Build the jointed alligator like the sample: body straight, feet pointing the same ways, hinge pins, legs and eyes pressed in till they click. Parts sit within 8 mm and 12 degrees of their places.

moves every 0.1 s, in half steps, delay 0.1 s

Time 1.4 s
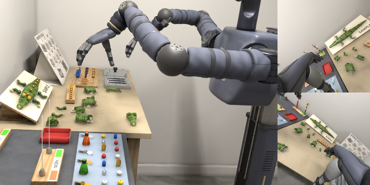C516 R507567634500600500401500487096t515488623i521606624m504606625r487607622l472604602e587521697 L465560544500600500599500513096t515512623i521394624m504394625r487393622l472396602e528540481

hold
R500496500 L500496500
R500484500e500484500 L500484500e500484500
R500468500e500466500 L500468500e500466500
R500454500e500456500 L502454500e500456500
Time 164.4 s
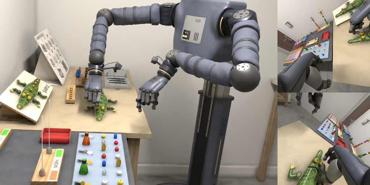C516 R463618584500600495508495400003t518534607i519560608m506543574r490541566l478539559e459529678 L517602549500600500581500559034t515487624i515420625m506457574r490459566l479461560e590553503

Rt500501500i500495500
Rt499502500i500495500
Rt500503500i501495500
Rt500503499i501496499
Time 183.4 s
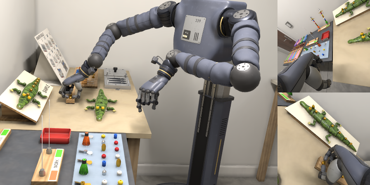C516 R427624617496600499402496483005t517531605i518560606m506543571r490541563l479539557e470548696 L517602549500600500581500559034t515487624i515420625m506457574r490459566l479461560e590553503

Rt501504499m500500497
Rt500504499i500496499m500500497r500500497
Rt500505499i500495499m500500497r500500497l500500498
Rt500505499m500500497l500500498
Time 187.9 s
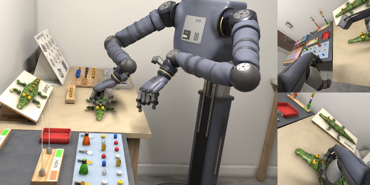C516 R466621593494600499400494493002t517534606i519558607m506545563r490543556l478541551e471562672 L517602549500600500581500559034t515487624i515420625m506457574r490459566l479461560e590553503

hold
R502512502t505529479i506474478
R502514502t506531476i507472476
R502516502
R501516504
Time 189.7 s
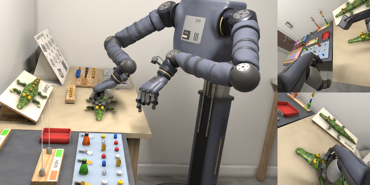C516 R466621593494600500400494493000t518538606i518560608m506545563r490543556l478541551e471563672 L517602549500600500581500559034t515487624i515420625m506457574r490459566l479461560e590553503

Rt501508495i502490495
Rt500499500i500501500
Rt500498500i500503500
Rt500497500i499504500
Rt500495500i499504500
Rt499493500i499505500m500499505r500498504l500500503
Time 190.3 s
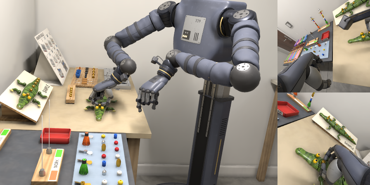C516 R466621593494600500400494493005t518535606i518563608m506545563r490543556l478541551e471563672 L517602549500600500581500559034t515487624i515420625m506457574r490459566l479461560e590553503

Rt500495500i500502500m500498507r500499504l500499503
Rm500498507r500499505l501498506
R502496498i500499500m500500506l500499504
R504490499m500500504l500500503
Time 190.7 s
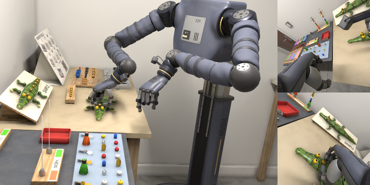C516 R466621593494600500400494493010t518529606i518566608m506543570r490542561l479540555e471563672 L517602549500600500581500559034t515487624i515420625m506457574r490459566l479461560e590553503

R502484500m500500503r500500502l500500502
R500482500m500500502e492488499
R498488500r500500502l500500502
R498494500
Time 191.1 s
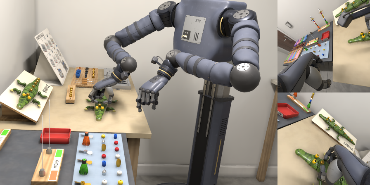C516 R466618593494600500400494493010t518529606i517566608m506543574r490542563l478540558e470561672 L517602549500600500581500559034t515487624i515420625m506457574r490459566l479461560e590553503

Rr500499501l501500501
Rr500499501
hold
Rr500499501
Rt500504501i501496500
Ri501495500
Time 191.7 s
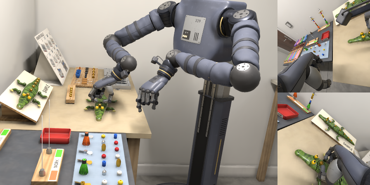C516 R466617593494600500400494493010t518529606i517566608m506543574r490541565l479540559e470561672 L517602549500600500581500559034t515487624i515420625m506457574r490459566l479461560e590553503

Ri501495500
Rt499502500i500495500
Ri500495500
Rt499502500i500495500
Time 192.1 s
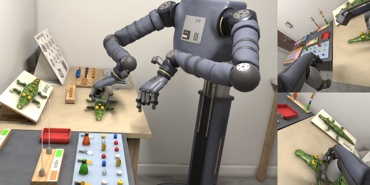C516 R466617593494600500400494493003t518533607i518559608m506543574r490540566l479540559e470561672 L517602549500600500581500559034t515487624i515420625m506457574r490459566l479461560e590553503

Rt500503500i500495500
Ri501495500
Rt501503500i501495500
Rt500503500
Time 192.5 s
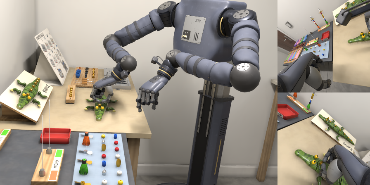C516 R466618593494600500400494493000t517536607i519554608m506543574r490540566l479540559e470561672 L517602549500600500581500559034t515487624i515420625m506457574r490459566l479461560e590553503

Rt500503500
R498500500500500498500t500504499
R496502499501500496500t500505499
R496506499t501504497i501496497
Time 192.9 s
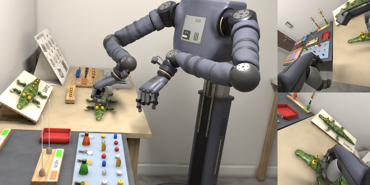C516 R466618593495600500400495493000t517539607i519552608m506543574r490540566l479540559e470561672 L517602549500600500581500559034t515487624i515420625m506457574r490459566l479461560e590553503

R500510500t501507495i501492494m500500497r500500497l500500497
R502512500t500502498i500496498
R502510502t500501499i499498499m500500497r500500497
Rt501507497i499493497m500500497r500500497l500500498
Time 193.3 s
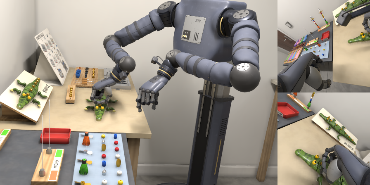C516 R466619593496600500400496493000t517540605i521551607m506543571r490540563l479540557e471561672 L517602549500600500581500559034t515487624i515420625m506457574r490459566l479461560e590553503

R503508505t504519488i503483487m500500497r500501498l500501498
Rt506528477i506475477m500500497r500501498l500501498
R503510505t506530474i507474474m500500497r500501497l500501498
R503514505m500500497l500501498
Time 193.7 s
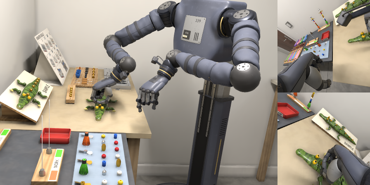C516 R466619593496600499400496493000t517541605i520550607m506544568r490541561l479540555e471561672 L517602549500600500581500559034t515487624i515420625m506457574r490459566l479461560e590553503

R503516505m500500497r499501497l500501498
R503518505m500500497l500501498
Rm500501498
Rm500501498r500501499
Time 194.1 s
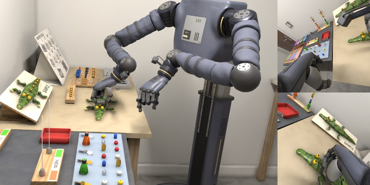C516 R466619593495600499400495493000t517543605i519552607m506544564r490542557l478542552e471562672 L517602549500600500581500559034t515487624i515420625m506457574r490459566l479461560e590553503

Rt506527475i507472475r500501499l500500499
hold
R501520506r500501499
R501522506
R501524508
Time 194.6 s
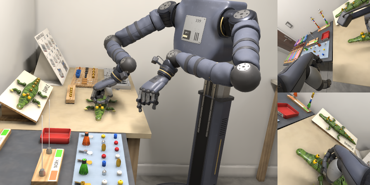C516 R466619593495600499400495493000t517543605i519552606m506545563r490543556l478542551e471562672 L517602549500600500581500559034t515487624i515420625m506457574r490459566l479461560e590553503

R501526508
hold
hold
R502510502t506527476i507473476
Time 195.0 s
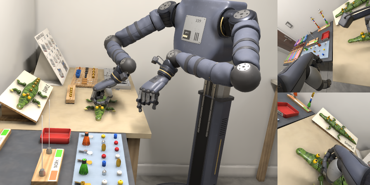C516 R466620593495600499400495493000t517543605i519552606m506545563r490543556l478542551e471562673 L517602549500600500581500559034t515487624i515420625m506457574r490459566l479461560e590553503

R500500500t505520484i505479484m500500502r500499502l500499501
R495490503t502504495i501495495m500499507r500499504l501498505
R488480508t501496500i500503500m500501508r500497507l501497506
R469482525500498500500t501487501i498513501m500500505r500498508l501498506
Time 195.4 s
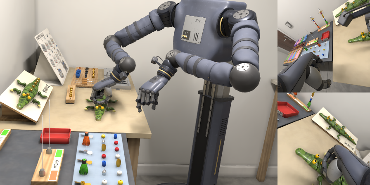C516 R465618594496600500400496493000t517541605i519552606m506544569r490542560l478540555e470561673 L517602549500600500581500559034t515487624i515420625m506457574r490459566l479461560e590553503

R450490546500496500500t500486503i498514502m500500502e488466557
R426498565500494500500m500500502r500500502e489456575
R413500575500494500500t500496500r500500501l500500502e496452585
R410502580500494500500t500499499m500499504r500500501e504454584
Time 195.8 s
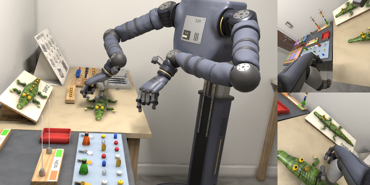C516 R450617607496600500401496489012t517528607i517566608m506544572r490540565l479539559e469553688 L517602549500600500581500559034t515487624i515420625m506457574r490459566l479461560e590553503

R410500578498494500500m500499503e508454576
R417500571498494500500e510458564
R426498565500494502500
R448500546
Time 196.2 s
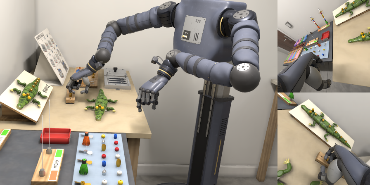C516 R432617622496600499401496484012t517528606i517566608m506543574r490540566l478539560e471544702 L517602549500600500581500559034t515487624i515420625m506457574r490459566l479461560e590553503

R469500529500498500500
R486500512
R495500503
hold
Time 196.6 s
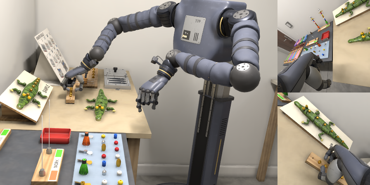C516 R428617626496600499401496483012t517528606i517566608m506543574r490540566l478539560e471542705 L517602549500600500581500559034t515487624i515420625m506457574r490459566l479461560e590553503

R500500500
hold
R495508495
R489516490
R489526490
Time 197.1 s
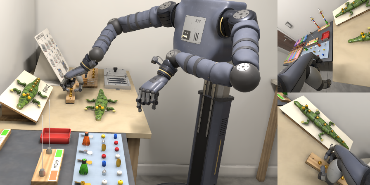C516 R427619625496600499401496483012t517528606i517566608m506543574r490540566l478539560e471543704 L517602549500600500581500559034t515487624i515420625m506457574r490459566l479461560e590553503

R493528495
R498524498
R502516500
hold
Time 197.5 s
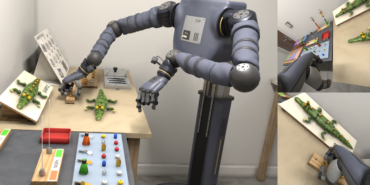C516 R426624624496600499401496483012t517528606i517566608m506543574r490540566l478539560e471546702 L517602549500600500581500559034t515487624i515420625m506457574r490459566l479461560e590553503

hold
R500504502t500503501i500496500
Rt500504501i500495500
hold
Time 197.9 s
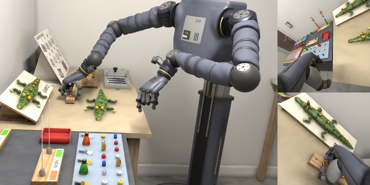C516 R426624624496600499401496483009t517529606i518564608m506543574r490540566l478539560e471546702 L517602549500600500581500559034t515487624i515420625m506457574r490459566l479461560e590553503

Ri500495500
Rt500503500i500495500
Ri500495500
Rt500503500i500495500
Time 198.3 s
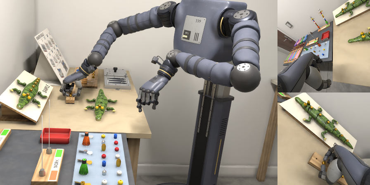C516 R426624624496600499401496483004t517532606i518559608m506543574r490540566l478539560e471546702 L517602549500600500581500559034t515487624i515420625m506457574r490459566l479461560e590553503

Rt500503500i500495500
Rt500501499i500498499m500500499l501500499
Rt501504498i501496497m500500497r500500497l501501498
Rt501506497i501494496l501500497
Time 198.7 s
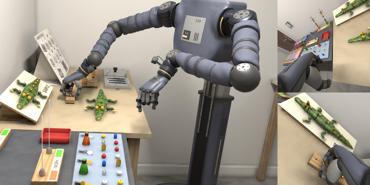C516 R426624624496600499401496484002t517533606i518557608m507543573r490540565l479539559e471546702 L517602549500600500581500559034t515487624i515420625m506457574r490459566l479461560e590553503

Rm500500497r500500497l501500497
Rt501506498i502493497m500500497r500500497l501500497
Rt501506497m500500497r500500497
Rm500500497r500500497l500500498
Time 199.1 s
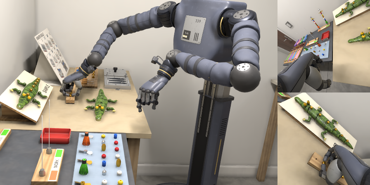C516 R426624624496600499401496484002t518534606i520557608m507544569r490540561l479539555e471546702 L517602549500600500581500559034t515487624i515420625m506457574r490459566l479461560e590553503

R500502500m500500497r500500497l500500498
R500494500
R500486500m500500497r500501497l500501498
R498476500
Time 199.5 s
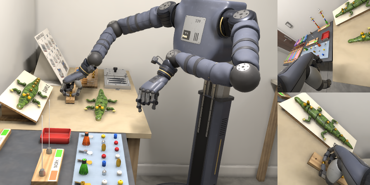C516 R426623625496600499401496484002t518534606i520557608m507544567r490540559l479539553e471545702 L517602549500600500581500559034t515487624i515420625m506457574r490459566l479461560e590553503

R502474498
R513474494500502500500i500492496m500501498r499501499l500501499
R529476487
R555484475500506500500e494502487
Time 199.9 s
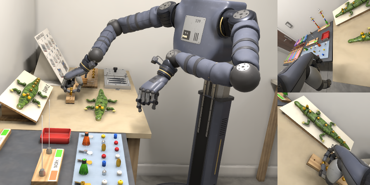C516 R429617623496600499401496485002t518534606i519557608m507544564r490541557l478541552e471544703 L517602549500600500581500559034t515487624i515420625m506457574r490459566l479461560e590553503

R581492465500508500500m500501499r500502499l500501499
R596494457500510500500
R602496458502510500500
R598496460502510500500
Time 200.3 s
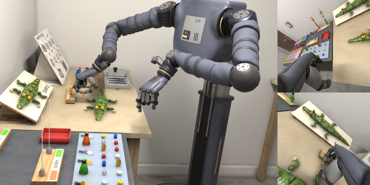C516 R445615616496600499401496491003t518534606i519557608m507545563r490543556l478542551e470547699 L517602549500600500581500559034t515487624i515420625m506457574r490459566l479461560e590553503

R589498462500510498500e497536447
R566498470
R539498482500504500500
R519500493
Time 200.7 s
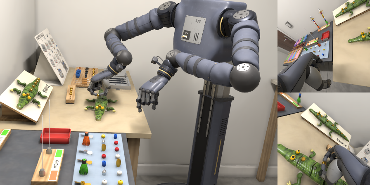C516 R463615609496600500400496497003t518534606i519557608m507545563r490543556l478542551e470555687 L517602549500600500581500559034t515487624i515420625m506457574r490459566l479461560e590553503

hold
hold
hold
R505508493
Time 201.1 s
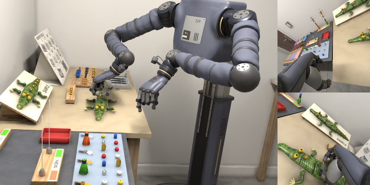C516 R464615608496600500400496497003t518534606i519557608m507545563r490543556l478542551e470556687 L517602549500600500581500559034t515487624i515420625m506457574r490459566l479461560e590553503

R510516488502500502500
R510520489
R505518495500500502500
R500512498
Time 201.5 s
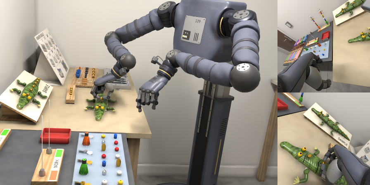C516 R465619606495600500400495497003t518534606i519557608m507545563r490543556l478542551e471559684 L517602549500600500581500559034t515487624i515420625m506457574r490459566l479461560e590553503

R500508500
hold
hold
R500506500t500508496i502490494m500500501l500500501
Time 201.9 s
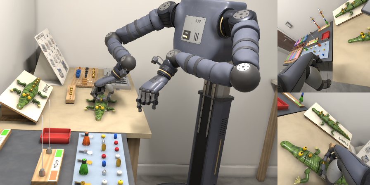C516 R465619606494600500400494497003t518534606i519557608m507545563r490543556l478542551e471559684 L517602549500600500581500559034t515487624i515420625m506457574r490459566l479461560e590553503

R500510502t501515492i503484489m500499502r500500501
R502512502t502521487i505479484m500499501
R502512502
Rt503522487i505478484m500500499r500500499
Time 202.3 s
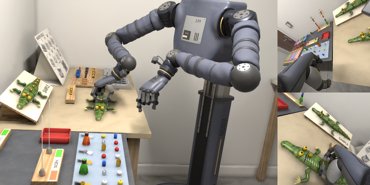C516 R465620606494600500400494497002t517534606i518557608m507544564r490543557l478542552e471559684 L517602549500600500581500559034t515487624i515420625m506457574r490459566l479461560e590553503

Ri505478484l501500499
hold
hold
R499514504t504529479i507472476
R501514504t505531477i508471474
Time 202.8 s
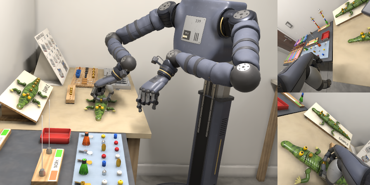C516 R465620606494600500400494497002t517534606i519557608m507545563r490543556l478542551e471559684 L517602549500600500581500559034t515487624i515420625m506457574r490459566l479461560e590553503

R501516504
Ri508470473
hold
hold
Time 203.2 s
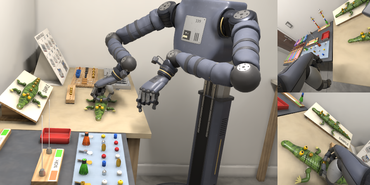C516 R466620606494600499400494497001t517535606i518559608m507545563r490543556l478542551e471560684 L517602549500600500581500559034t515487624i515420625m506457574r490459566l479461560e590553503

R499516504
hold
R499518504
hold
R499518506
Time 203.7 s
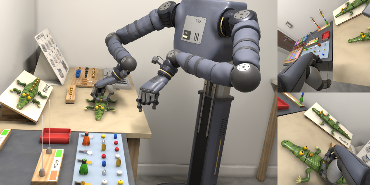C516 R466620606494600499400494497001t517536605i518559608m507545563r490543556l478542551e471560684 L517602549500600500581500559034t515487624i515420625m506457574r490459566l479461560e590553503

hold
hold
R498508502t505528479
R496502501
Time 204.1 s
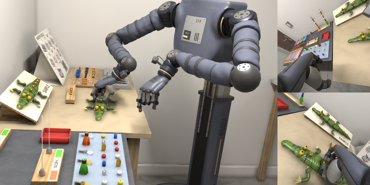C516 R466620606494600499400494497001t517536605i518560608m507545563r490543556l478542551e471560684 L517602549500600500581500559034t515487624i515420625m506457574r490459566l479461560e590553503

R496500501
hold
hold
Rt504523485i506474481
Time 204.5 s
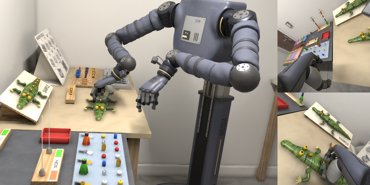C516 R465620606495600500400495497001t517536606i518560608m507545563r490543556l478542551e471560684 L517602549500600500581500559034t515487624i515420625m506457574r490459566l479461560e590553502

Rt501508496i502490495
Rt500499500i500501500
R500502500t500498500i500503500
Rt500497500i499504500
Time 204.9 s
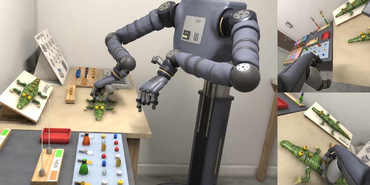C516 R465620607494600500400494497002t517535606i518559608m507545563r490543556l478542551e471560684 L517602549500600500581500559034t515487624i515420625m506457574r490459566l479461560e590553502

Rt500495500i499505500
Rt500495500i499504499m500499505r500498504l500498504
Rm500500506r500499504l500499503
Ri500501500m500500506r500498507l501498506
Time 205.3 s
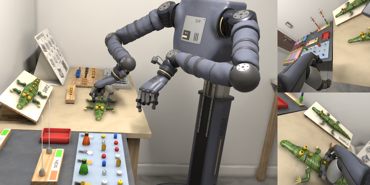C516 R465620606494600500400494497009t517530606i518565608m507544566r490542558l478541553e471560684 L517602549500600500581500559034t515487624i515420625m506457574r490459566l479461560e590553502

R502496500m500500506l500500503
R504492499m500499505r500500504l500500503
R502486500r500500502l500500502
R500482500r500500502e494488499
